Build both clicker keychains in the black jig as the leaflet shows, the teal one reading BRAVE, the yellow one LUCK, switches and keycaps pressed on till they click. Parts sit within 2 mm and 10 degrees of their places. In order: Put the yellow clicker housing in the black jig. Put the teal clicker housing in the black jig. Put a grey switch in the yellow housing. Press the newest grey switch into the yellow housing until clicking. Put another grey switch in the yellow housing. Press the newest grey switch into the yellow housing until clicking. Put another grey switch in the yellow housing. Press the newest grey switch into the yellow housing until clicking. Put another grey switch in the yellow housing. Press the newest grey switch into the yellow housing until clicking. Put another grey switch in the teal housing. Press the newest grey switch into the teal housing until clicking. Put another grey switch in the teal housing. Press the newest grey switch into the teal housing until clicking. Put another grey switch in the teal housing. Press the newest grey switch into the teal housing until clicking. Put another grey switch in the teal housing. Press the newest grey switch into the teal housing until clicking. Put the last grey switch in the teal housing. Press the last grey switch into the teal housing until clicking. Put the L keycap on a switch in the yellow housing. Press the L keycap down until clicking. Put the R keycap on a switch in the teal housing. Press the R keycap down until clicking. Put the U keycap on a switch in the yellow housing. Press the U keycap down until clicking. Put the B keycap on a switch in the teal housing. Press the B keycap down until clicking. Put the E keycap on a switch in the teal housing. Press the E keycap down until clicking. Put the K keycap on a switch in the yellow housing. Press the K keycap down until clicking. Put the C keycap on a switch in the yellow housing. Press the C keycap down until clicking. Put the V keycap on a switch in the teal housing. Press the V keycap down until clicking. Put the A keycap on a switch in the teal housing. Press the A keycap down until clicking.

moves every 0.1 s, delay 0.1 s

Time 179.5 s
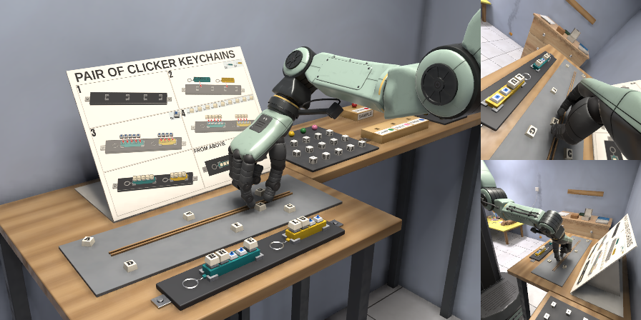C521 R510611483500600500419500442010t520535649i521578650m508552589r486549579e579541435

R500504500t500501500i500499500
R500502500t499505500i500496500
hold
Rt499505500i500495500
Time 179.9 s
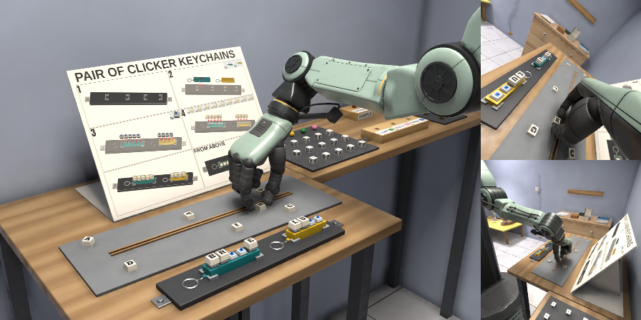C521 R510612483500600500419499442010t520535649i521577650m508552589r486549579e579540435

Rt499506500i500495500
Rt499507499i500495500
Rt499508499i500495500
Rt499509499i500495500
